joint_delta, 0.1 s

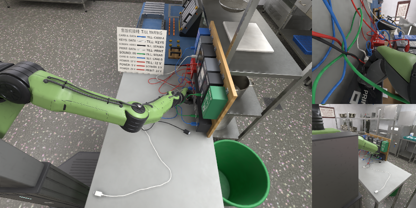R joints -17 65 59 -13 19, 357 -776 875, 0 -79 -62, 100 0 0, 6, tips 18 33 124, 15 62 125, 7 46 62, -10 43 56. Torso joints 747. Base. Camera -253 -553 1628, 61 -1 -79, 2 -100 2

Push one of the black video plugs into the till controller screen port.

R515492481511484494t501529487i506472487m500500500r500500500 B500500500
